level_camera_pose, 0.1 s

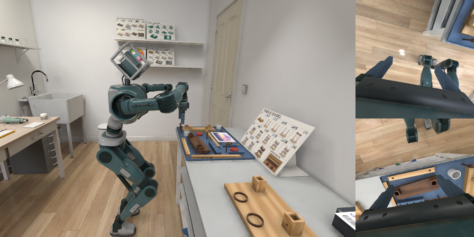R 34 323 1107, 0 100 0, -11 0 99, 110. L -78 379 1588, 0 100 0, 12 0 -99, 110. Base. Camera 514, 1 28 96, 100 -3 0
R508581527500600500489500599110 L480595647500600500512500401110 B500500500

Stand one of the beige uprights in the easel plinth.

B504489519
